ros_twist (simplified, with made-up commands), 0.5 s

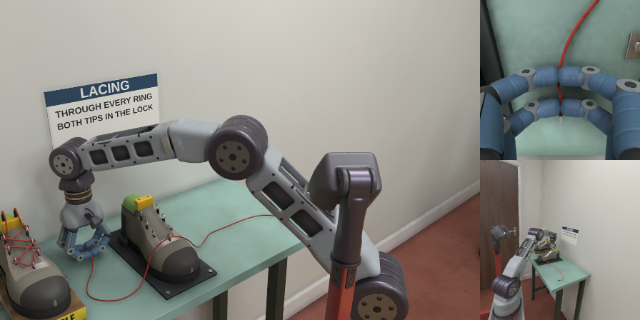R 794 473 10, -3 -1 -100, -14 99 0, 0, tips 19 -7 131, 18 5 131, -18 8 129, -18 -7 129. Base. Camera -189 696 697, 76 -51 -41, -55 -84 2

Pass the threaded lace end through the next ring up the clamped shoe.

twist: {linear: {x: 0.000, y: 0.000, z: 0.019}, angular: {x: 0.00, y: 0.00, z: 0.00}}
gripper: {position: 0.000}
thumb: {thumb_x: 0.000, thumb_y: 0.000, thumb_z: 0.000}
index: {index_x: 0.000, index_y: 0.000, index_z: 0.000}
middle: {middle_x: 0.000, middle_y: 0.000, middle_z: 0.000}
ring: {ring_x: 0.000, ring_y: 0.000, ring_z: 0.000}
cmd_vel: {linear: {x: 0.000, y: 0.000}, angular: {z: 0.000}}
